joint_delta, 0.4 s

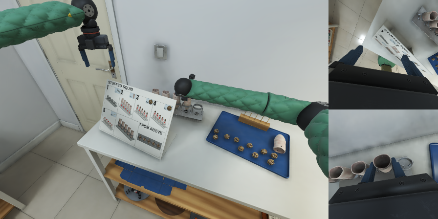R joints 75 37 -84 105 -149 89 87, 889 -143 138, 67 -26 -70, -34 -94 2, 44. L joints 105 50 -92 97 -80 98 -133, 806 300 374, 0 0 -100, 0 -100 0, 110. Torso joints 726. Base. Camera 152 2 636, 77 0 -63, 0 -100 0

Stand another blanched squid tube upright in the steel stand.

R499499490498497493508490 B500500500
